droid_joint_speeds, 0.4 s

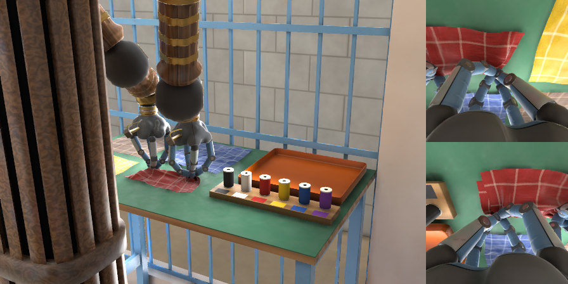R joints -45 14 14 72 -3 -86 -14, 543 74 8, 0 0 -100, 70 71 0, 0, tips 0 4 177, 16 1 169, 0 22 177, -18 -1 170. L joints -69 36 110 89 -35 -77 -81, 541 233 7, 0 0 -100, -72 70 0, 0, tips 0 2 180, 16 0 169, 7 -11 174, -10 -11 182. Torso joints 629. Base. Camera -643 -750 618, 80 50 -33, 52 -85 -2

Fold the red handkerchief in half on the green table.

[0.00, 0.00, 0.00, -0.01, 0.00, 0.00, 0.00, 0.76, 0.000, -0.090, 0.011, 0.041, 0.002, 0.021, 0.002, 0.060, 0.026, -0.038, 0.002, 0.021, 0.00, 0.00, 0.00, 0.00, 0.00, 0.00, 0.00, 0.75, 0.000, 0.095, 0.010, 0.034, 0.002, 0.019, -0.009, -0.070, 0.024, -0.102, 0.003, 0.023, 0.000, 0.000, 0.000, 0.000]
